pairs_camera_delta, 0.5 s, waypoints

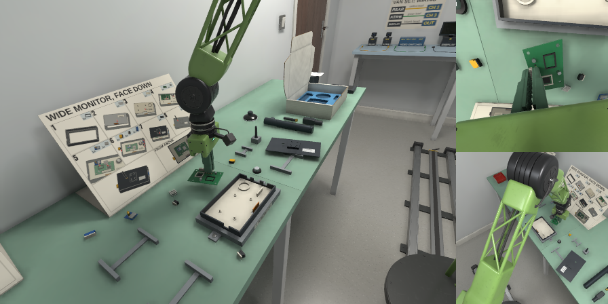R -53 59 685, 8 85 52, -29 52 -80, 5. Base. Camera 1246, -8 -85 -52

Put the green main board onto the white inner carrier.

position x=+36 y=+25 z=-49 rotation rx=+3.5 ry=+36.7 rz=+22.8 grip=-5 | base forward=+0 left=+0 turn_left=+0.0
